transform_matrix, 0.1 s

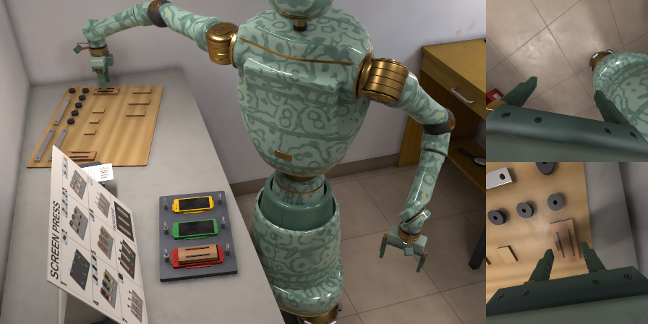R 54 -806 848, 0 1 -100, -86 -51 -1, 53. L 83 406 528, 1 0 -100, 0 -100 0, 110. Base. Camera 1240 459 1744, -69 -38 -61, -48 87 0
right matrix: 0.512 -0.859 0.004 0.054 -0.859 -0.512 0.013 -0.806 -0.009 -0.010 -1.000 0.848; gripper: 0.053
left matrix: 1.000 -0.002 0.008 0.083 -0.002 -1.000 0.002 0.406 0.008 -0.002 -1.000 0.528; gripper: 0.110
base: 0.000 0.000 0.000

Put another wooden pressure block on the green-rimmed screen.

right matrix: 0.513 -0.858 -0.002 0.054 -0.858 -0.513 0.005 -0.810 -0.006 -0.001 -1.000 0.838
left matrix: 1.000 -0.002 0.008 0.083 -0.002 -1.000 0.002 0.406 0.008 -0.002 -1.000 0.527
base: 0.000 0.000 0.001
